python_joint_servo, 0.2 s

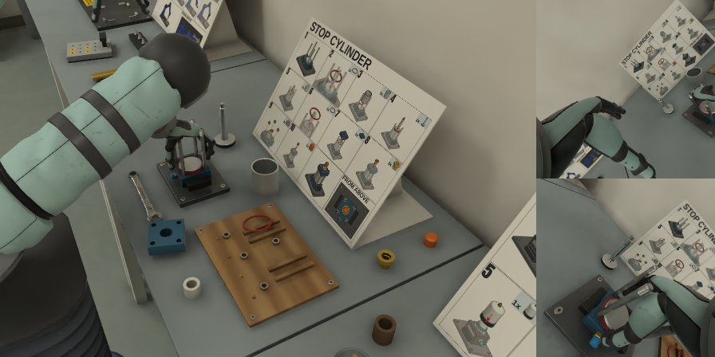R joints 127 19 -107 103 88 -75 140, 462 100 55, -1 2 -100, 100 7 0, 64, tips 13 1 105, 20 78 105, 5 78 105. L joints 90 101 -33 130 133 -109 92, 415 277 313, 0 0 -100, -100 0 0, 81, tips 13 10 103, 18 -89 104, 3 -90 105. Torso joints 165. Camera 221 -711 687, 36 68 -64, 88 -47 0
right.servo_j([2.216, 0.325, -1.865, 1.804, 1.529, -1.316, 2.444])
right.gripper.move(0.064)
right.move_thumb(0.013, 0.001, 0.105)
right.move_index(0.020, 0.078, 0.105)
right.move_middle(0.005, 0.078, 0.105)
left.servo_j([1.571, 1.770, -0.581, 2.264, 2.319, -1.900, 1.605])
left.gripper.move(0.081)
left.move_thumb(0.013, 0.010, 0.103)
left.move_index(0.018, -0.089, 0.104)
left.move_middle(0.003, -0.090, 0.105)
torso.move(0.165)

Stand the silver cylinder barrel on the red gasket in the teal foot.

right.servo_j([2.250, 0.353, -1.843, 1.818, 1.575, -1.324, 2.417])
right.gripper.move(0.072)
right.move_thumb(0.013, -0.003, 0.105)
right.move_index(0.020, 0.082, 0.105)
right.move_middle(0.005, 0.081, 0.105)
